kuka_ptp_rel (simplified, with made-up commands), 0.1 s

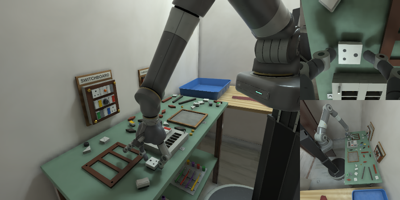R joints -33 52 -26 111 38 30 4, 553 90 855, 3 -3 -100, 80 -60 4, 51, tips 0 -39 176, 30 125 157, 0 36 178, -30 125 157. Torso joints 870. Base. Camera 532 602 1291, 2 -94 -33, -100 0 -8

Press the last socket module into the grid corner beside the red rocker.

GRIP(39.4)
SET_thumb({thumb_x 0.0, thumb_y 1.0, thumb_z 0.0})
SET_middle({middle_x 0.0, middle_y -6.0, middle_z 0.0})
